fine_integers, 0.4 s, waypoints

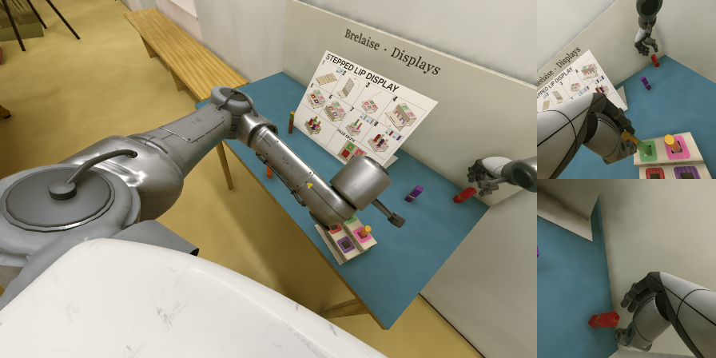R 768 -388 100, 12 -35 -93, 95 32 0, 38, tips 14 24 134, 25 77 135, 6 78 135, -11 78 131. L 481 -53 152, 1 0 -100, -97 25 -1, 11, tips 16 -36 135, 25 -63 136, 6 -62 136, -12 -57 131. Base. Camera 121 33 647, 51 28 -81, 48 -88 0
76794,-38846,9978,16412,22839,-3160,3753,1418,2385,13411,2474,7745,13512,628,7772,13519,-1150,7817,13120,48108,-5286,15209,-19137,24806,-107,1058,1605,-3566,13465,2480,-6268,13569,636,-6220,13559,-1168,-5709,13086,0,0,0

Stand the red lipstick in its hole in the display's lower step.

76726,-38830,8442,16522,22785,-3177,2793,1518,2885,13411,2474,7345,13512,628,7255,13518,-1150,7301,13120,48093,-5192,13132,-19136,24804,-103,0,1605,-5168,12964,2250,-4889,13044,636,-6024,13520,-1167,-5714,13084,4,-1,4
